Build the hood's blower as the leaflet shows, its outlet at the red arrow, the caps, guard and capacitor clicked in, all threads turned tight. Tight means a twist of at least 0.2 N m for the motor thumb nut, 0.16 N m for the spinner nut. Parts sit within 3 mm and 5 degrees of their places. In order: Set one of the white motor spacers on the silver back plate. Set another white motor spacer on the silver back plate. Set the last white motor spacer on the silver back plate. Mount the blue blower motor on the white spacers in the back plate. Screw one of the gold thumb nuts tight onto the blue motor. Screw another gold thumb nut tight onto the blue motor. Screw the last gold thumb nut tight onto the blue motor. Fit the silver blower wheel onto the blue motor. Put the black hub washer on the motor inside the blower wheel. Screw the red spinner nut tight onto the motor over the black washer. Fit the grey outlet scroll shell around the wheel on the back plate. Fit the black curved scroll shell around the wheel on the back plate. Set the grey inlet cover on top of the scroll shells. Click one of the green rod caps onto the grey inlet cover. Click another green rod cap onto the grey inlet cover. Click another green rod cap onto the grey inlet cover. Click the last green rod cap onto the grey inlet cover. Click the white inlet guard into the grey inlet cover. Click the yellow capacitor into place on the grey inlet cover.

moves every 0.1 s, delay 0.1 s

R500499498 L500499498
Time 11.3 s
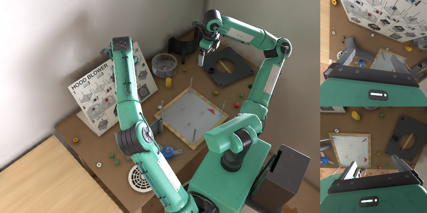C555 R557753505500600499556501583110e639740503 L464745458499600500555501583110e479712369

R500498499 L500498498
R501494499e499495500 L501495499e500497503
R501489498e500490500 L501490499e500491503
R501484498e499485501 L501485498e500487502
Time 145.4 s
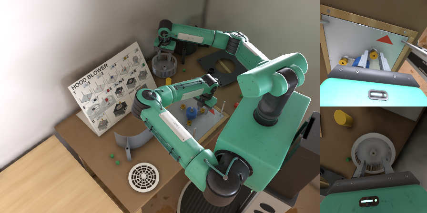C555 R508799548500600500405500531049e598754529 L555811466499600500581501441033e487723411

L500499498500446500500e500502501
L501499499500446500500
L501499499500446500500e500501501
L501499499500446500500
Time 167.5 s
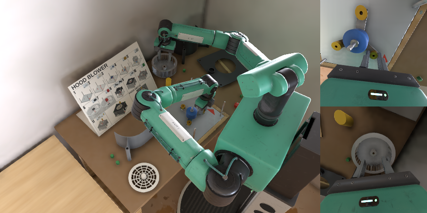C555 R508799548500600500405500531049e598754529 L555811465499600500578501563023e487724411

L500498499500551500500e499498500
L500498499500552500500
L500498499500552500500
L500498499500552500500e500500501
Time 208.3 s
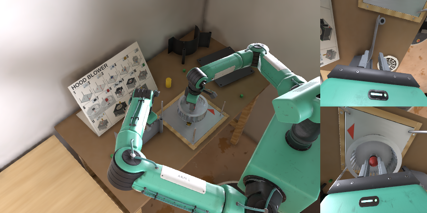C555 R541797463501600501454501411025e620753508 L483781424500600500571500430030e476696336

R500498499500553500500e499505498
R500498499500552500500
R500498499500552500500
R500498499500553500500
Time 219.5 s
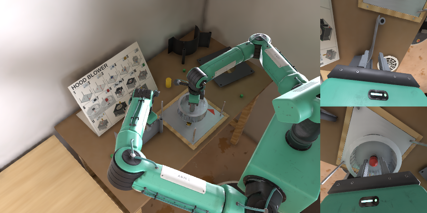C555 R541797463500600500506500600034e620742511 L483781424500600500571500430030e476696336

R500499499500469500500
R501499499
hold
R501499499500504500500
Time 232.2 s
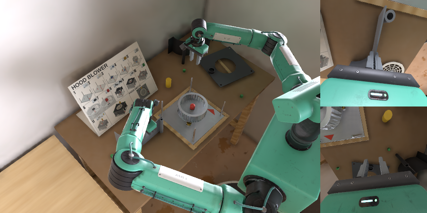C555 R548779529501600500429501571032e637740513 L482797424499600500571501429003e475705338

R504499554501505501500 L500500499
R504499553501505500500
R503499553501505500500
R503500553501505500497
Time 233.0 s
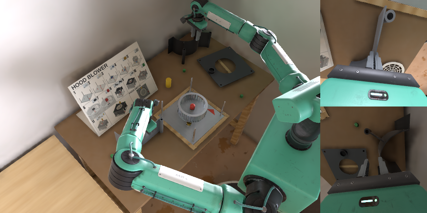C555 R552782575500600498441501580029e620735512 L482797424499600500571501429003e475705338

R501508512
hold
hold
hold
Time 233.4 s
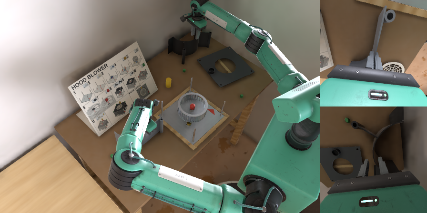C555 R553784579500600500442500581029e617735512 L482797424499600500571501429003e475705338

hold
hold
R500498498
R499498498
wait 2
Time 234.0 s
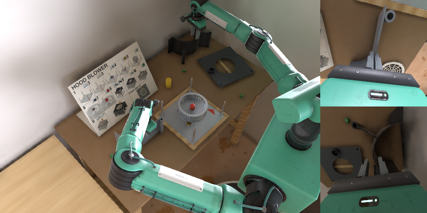C555 R552784579500600500442500581029e617735512 L482797424499600500571501429003e475705338

hold
L501487499
L501472499
L502457499e504478495
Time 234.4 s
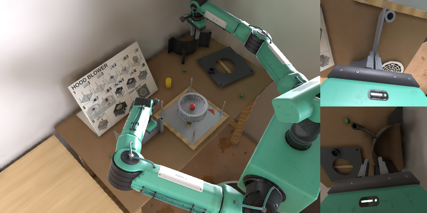C555 R552784579501600500442500581029e617735512 L482794424500600500571500429003e475704338

L505448500e506473496
L514446504e508473500
L524452506e509476505
R501499498 L536463510e511480512
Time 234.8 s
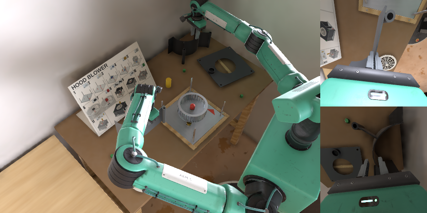C555 R552784579500600500442500581029e617735512 L487773425499600500571501429003e477693336

L544473512e512484518
L549483513e513488523
L551490514e514490527
L552494515e515492529
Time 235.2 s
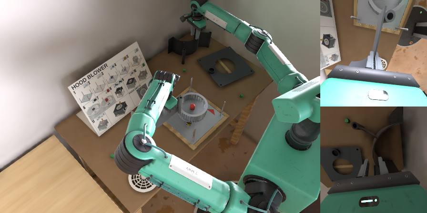C555 R552784579500600500442500581029e617735512 L506763431499600500571500429003e483684342

L553494514e517493530
L553494514e519493531
L552493514e520494531
L552494514501500500500e522495531
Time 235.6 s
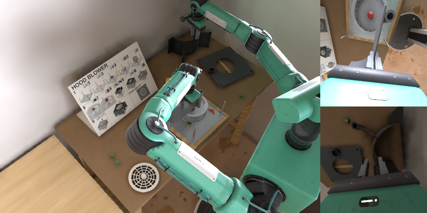C555 R552784579501600500442500581029e617735512 L532760438499600500571501429003e493679358

L551495514e524496531
L548497513e524498530
L544500511e523500528
L535505508e518503523
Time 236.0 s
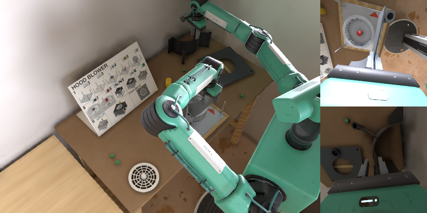C555 R552784579500600500442500581029e617735512 L551760444499600500571501429003e501677368

L523509505e513506518
L511507502
hold
hold
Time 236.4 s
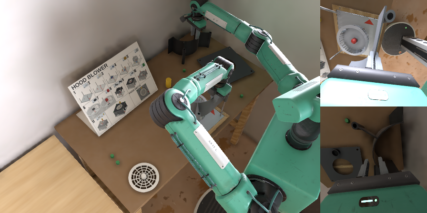C555 R552784579501600500442500581029e617735512 L560763446499600501571501429003e507678375

hold
L500502498
L499506498500501501500
L499507499
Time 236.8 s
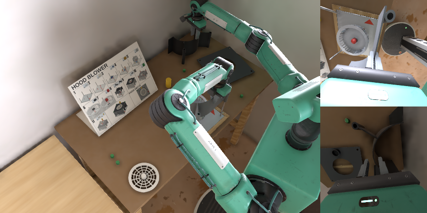C555 R552784579500600500442500581029e617735512 L560764446499600501570501429003e507679375

L500505499
L501502498
L501500498
hold
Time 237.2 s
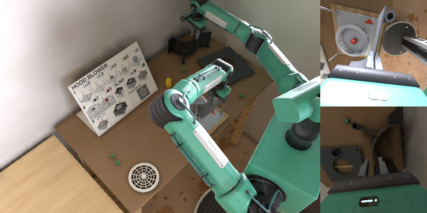C555 R552784579501600500442500581029e617735512 L559766446499600501570501429003e507680376

hold
L501509498
L501519498
L501524498e500512508
L500524499e500512508
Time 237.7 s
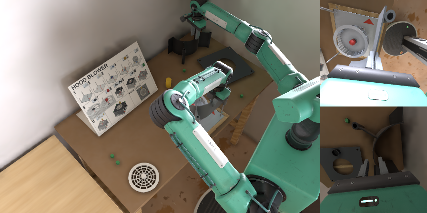C555 R552784579501600500442500581029e617735512 L560771446498600501570502428003e507682377

L501524498e500514508
L501524498e500515508
L501525498e501515509
L501525499e501516509
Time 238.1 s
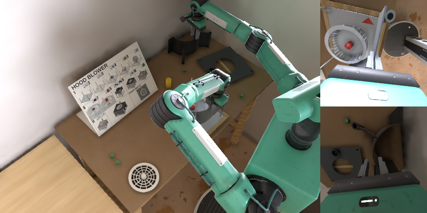C555 R552784579501600500442500581029e617735512 L560783446498600501570502428003e508688381

L501524498e501516508
L501522498e501515507
L501517498e501512506
L502511498e501509505
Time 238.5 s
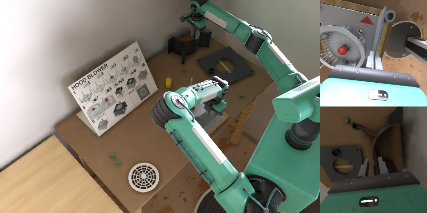C555 R552784579501600500442500581029e617735512 L559794446498600500570501428003e508694384

L502505498e501505503
Le500503501
hold
hold
L501501498500499500514
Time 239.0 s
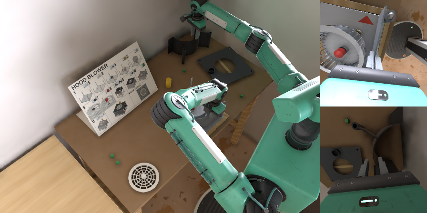C555 R552784579501600500442500581029e617735512 L559796446499600501570501428003e508695384

hold
hold
hold
L500498499
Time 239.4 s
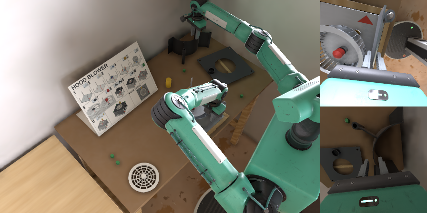C555 R552784579500600500442500581029e617735512 L560797446499600500570501429017e508695385

hold
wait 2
R501506498 L500487499
R501514498 L500475499
R500516498 L500468499e499484492
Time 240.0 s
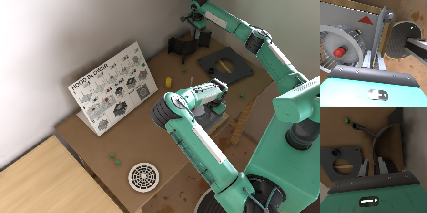C555 R552785579501600500442500581029e617736512 L560795446499600500570501429017e508694384

R500513498500500500471 L498466498e498483490
R501507497 L488469494500498500500e492485485
L475476489500496500500e484489479
R500499498 L462488485500494499500e478494474
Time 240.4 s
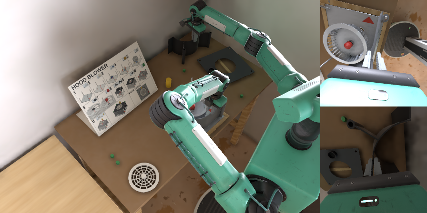C555 R552791579501600500442500581004e617738511 L556780445498600501572502431017e504685376

L454499482500492499500
L452506480500491500500
L452509481500491500500
L452511481500492500500e480507474
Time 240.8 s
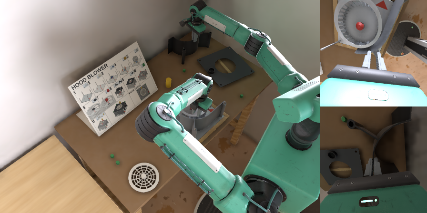C555 R552791578501600500441500581004e617738511 L536780438499600501580501440017e492686363

L452511481500492501500
L453510481500492501500
L452511481500492500504
L451511481500491500500e485510476
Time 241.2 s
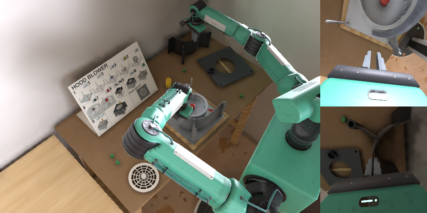C555 R552791578501600500441500581004e617738511 L517784431499600501586501449017e486687353

L452511481499491500503e488508478
L453511482500492501500e488511479
L452511481500492501503e488513478
L452510481500492500500e490512480
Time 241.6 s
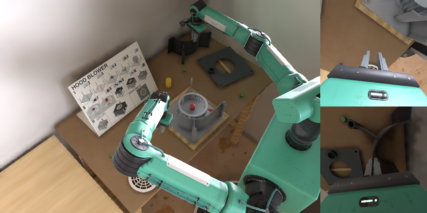C555 R552791578501600500441500581004e617738511 L496789424499600500592501460024e480691342

L452511481500491500504
L452511481500491500500e489521480
L452511481500492501503e488528479
L453512481500492501500e491524483
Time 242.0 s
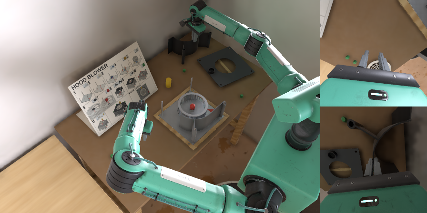C555 R552791579501600500441500581004e617738511 L474794416500600500596500473031e475698332

L453512481500492500503e494519489
L453513481500492500500e496516491
L455515482500492501500
L466518486500494501500
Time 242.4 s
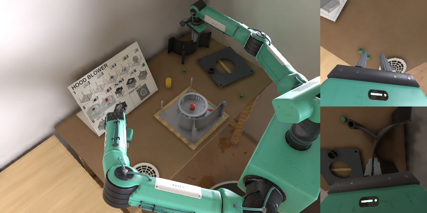C555 R552791579501600500441500581004e617738511 L453800408500600500599500485037e472706325

L478518491500496501500
L490511495
hold
hold
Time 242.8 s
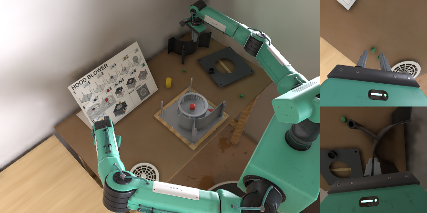C555 R552791579501600500442500581004e617738511 L442807404499600500600501491037e471712325

hold
R501487498
R500472498
R500457498
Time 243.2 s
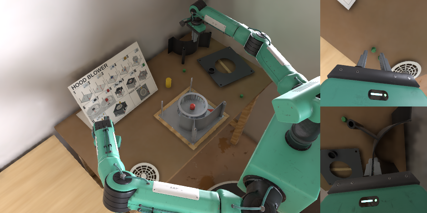C555 R552790579501600500442501581004e617738511 L442807405499600500600501491037e471712325

R501448496500498500500
R500445492500494500500
R497448485500488500500
R495457476500480500500
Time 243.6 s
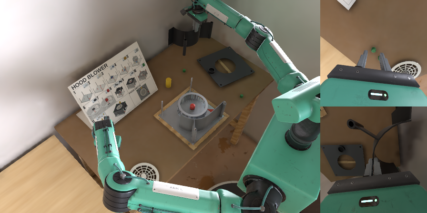C555 R552770577501600500438501579004e617729512 L442807405499600500600501491037e471712324

R494466469500473500500
R493477466500470500500
R493485465500470500500
R492492465500470500500
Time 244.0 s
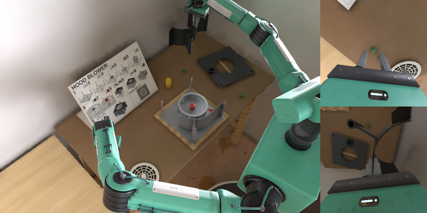C555 R549755566501600500414501551004e622725513 L442807405499600500600501491037e471712325

R493495465500470500500
R492497465499469501500e504499501
R492497465499469501500e506493501
R493497465500470500500e503493501
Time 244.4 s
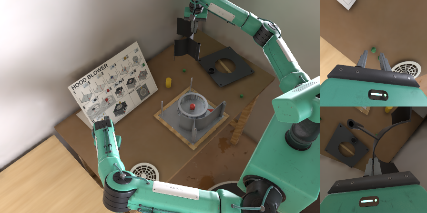C555 R545753551501600500400501507004e626725514 L442807405499600500600501491037e471712325

R493497465500470500500
R492498465499470500500e498497500
R492498465499470500500e498493500 Le500502504
R493497465500469500500e496496500
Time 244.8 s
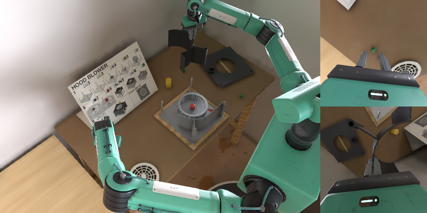C555 R542752537501600501408501461004e628723514 L442807405499600500600501491037e471712325

R493497465500470500500e494500499 Le501501503
R492497465500470500500e492501499
R492497466500470500500e490498498
R492497466499470500500e492490499
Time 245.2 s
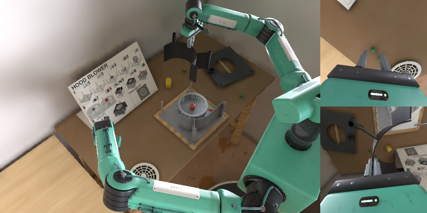C555 R537752520501600501440502420004e626721514 L442807405499600500600501491037e471711325

R494497466499470500500e492492498 Le500504501
R494496465500470501500e489494498
R493498466500470500500
R492496466499470500500
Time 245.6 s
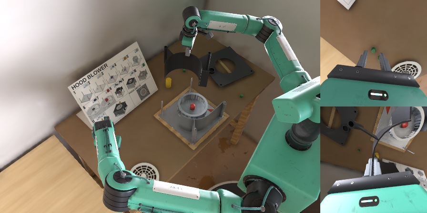C555 R534751506500600501482501402004e622719513 L442807404499600500600501491037e471711325

R493498466499470500500
R493499466500470500500
R493499465500470500500e484494496
R493502466500470500500e486490496
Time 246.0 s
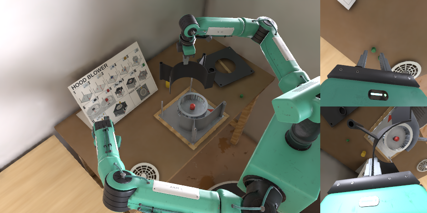C555 R530751491501600501529501404004e616718512 L442807405499600500600501491037e471711325

R494505468500472500500e486495496
R496510476500480500500e488504497
R498512486499489500500e492505498
R500508494499495500500e496503499
